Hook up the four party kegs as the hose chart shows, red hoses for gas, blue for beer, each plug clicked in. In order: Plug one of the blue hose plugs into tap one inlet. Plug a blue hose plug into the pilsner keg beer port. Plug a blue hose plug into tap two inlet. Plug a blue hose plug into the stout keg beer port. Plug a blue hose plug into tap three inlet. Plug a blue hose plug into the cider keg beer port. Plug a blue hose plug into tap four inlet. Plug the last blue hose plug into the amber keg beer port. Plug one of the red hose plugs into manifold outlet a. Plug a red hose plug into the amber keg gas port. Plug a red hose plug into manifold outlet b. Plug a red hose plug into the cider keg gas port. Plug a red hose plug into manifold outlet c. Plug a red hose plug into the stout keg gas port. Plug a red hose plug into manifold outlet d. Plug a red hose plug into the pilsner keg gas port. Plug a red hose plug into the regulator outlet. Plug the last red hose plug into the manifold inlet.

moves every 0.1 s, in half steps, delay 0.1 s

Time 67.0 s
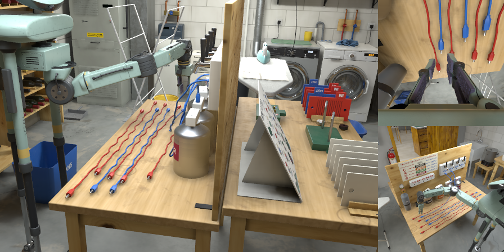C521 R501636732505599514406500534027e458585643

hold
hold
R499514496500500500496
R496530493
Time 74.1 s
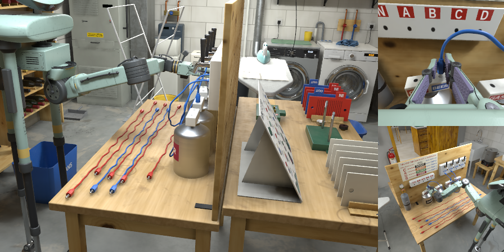C521 R530598675598511484484497401017e455582597

hold
hold
R500506500
R500512500
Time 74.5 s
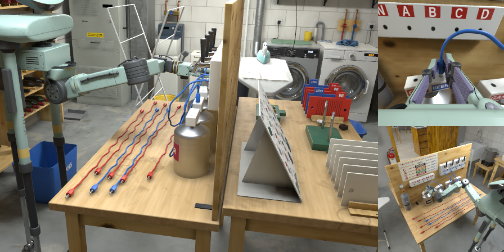C521 R531599675598510484484497401017e456582597

R500516500
R500518500498500504500
R500520500
R500518497
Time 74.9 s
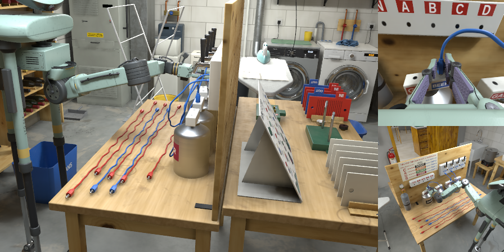C521 R531601675598510484484497401017e456583597

R500522497500500506500
R501526499498502507500
hold
R501520499498500507500
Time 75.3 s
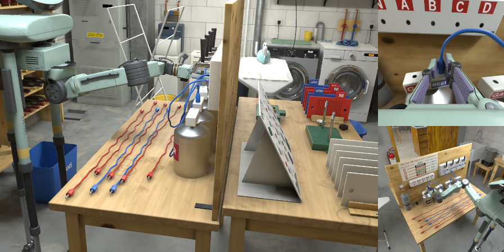C521 R531602675598510483483497401017e456584597

hold
hold
R500508500500500503500
R500500500503500500510
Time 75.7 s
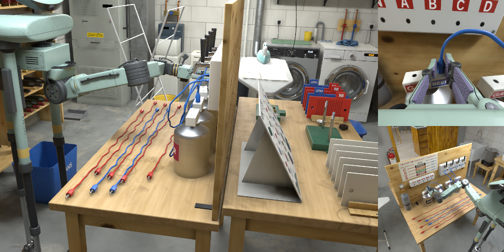C521 R530602675598511484484497401017e456584597

R500498500
hold
R500498500500502500500
hold
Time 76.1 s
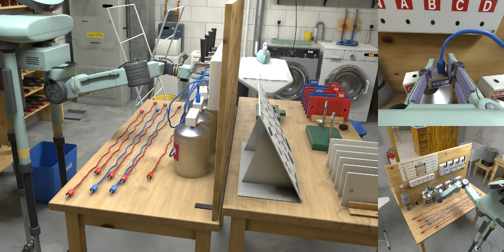C521 R530602675598511484484498401027e456584597

hold
R489498503
R472494505501500501500
R449490510508502506500
